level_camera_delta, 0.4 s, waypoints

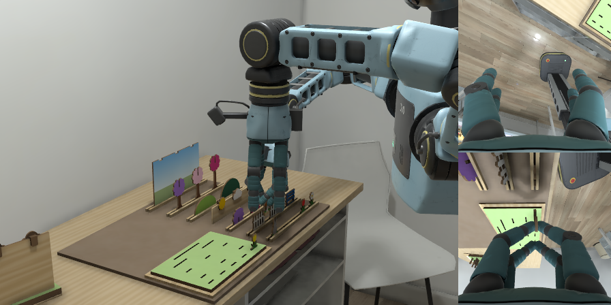R 76 547 1386, -19 93 -32, 86 0 -52, 0, tips 18 -4 130, 19 9 131, -19 6 130, -19 -4 130. L 58 341 916, 0 100 0, 11 0 99, 112, tips 19 66 131, 19 -66 131, -19 -66 131, -19 66 131. Base. Camera 676, 0 30 95, 100 1 0

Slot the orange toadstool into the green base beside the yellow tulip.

R450527414499500501500t500525482i500462470m500465472r500535471 L500500500500500500500 B500500500
